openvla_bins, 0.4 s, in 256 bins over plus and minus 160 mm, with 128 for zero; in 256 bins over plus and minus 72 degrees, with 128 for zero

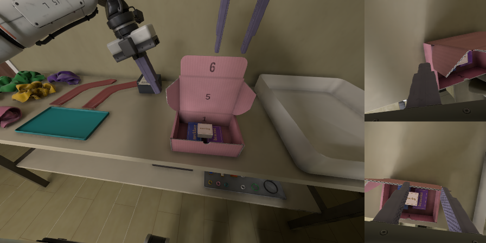R 133 -205 343, 3 54 84, 99 8 -9, 60. L -85 -111 429, 34 72 61, 93 -17 -32, 0. Base. Head 9 43. Camera 389, 0 -73 -68

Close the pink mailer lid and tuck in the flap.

128 129 131 128 128 128 120 129 130 130 128 128 128 0 128 128 128 128 128
